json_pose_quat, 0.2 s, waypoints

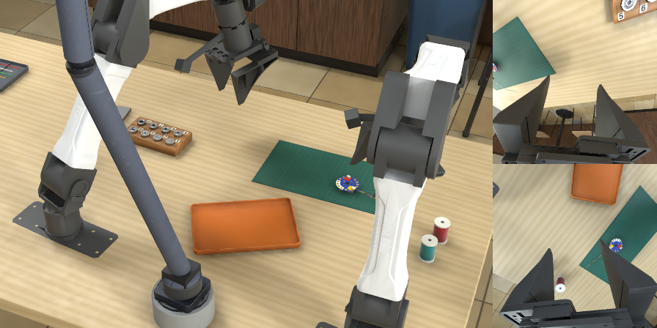R 298 -179 151, -14 34 -93, 57 80 20, 75. L 452 182 117, 12 -19 -98, 48 87 -11, 75. Camera -743 -544 1007, 69 40 -61, 50 -87 0
{"right": {"position": [0.298, -0.179, 0.151], "rotation": [0.120, -0.285, -0.940, -0.142], "gripper": 0.075}, "left": {"position": [0.452, 0.182, 0.117], "rotation": [0.081, 0.242, 0.964, -0.077], "gripper": 0.075}}

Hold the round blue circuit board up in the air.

{"right": {"position": [0.312, -0.180, 0.152], "rotation": [0.157, -0.372, -0.896, -0.184]}, "left": {"position": [0.461, 0.137, 0.112], "rotation": [0.105, 0.330, 0.932, -0.103]}}
